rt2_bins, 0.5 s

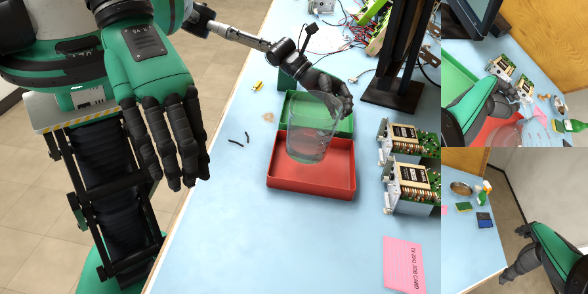R 553 10 1297, 0 0 -100, 100 0 0, 96, tips 15 -12 123, 21 106 124, 4 106 125, -13 107 122, -28 104 102. L 368 524 1064, 90 -30 -30, -19 -92 34, 4, tips 13 -41 124, 21 -58 125, 5 -63 125, -13 -65 121, -28 -59 109. Camera 866 -110 1557, -67 39 -63, 51 86 -1

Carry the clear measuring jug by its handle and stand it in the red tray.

0 128 128 128 128 128 128 0 128 128 128 128 128 128 128 128 128 128 128 128 128 128 128 127 131 128 128 128 128 255 129 128 128 128 128 128 128 128 128 128 128 128 128 128 128
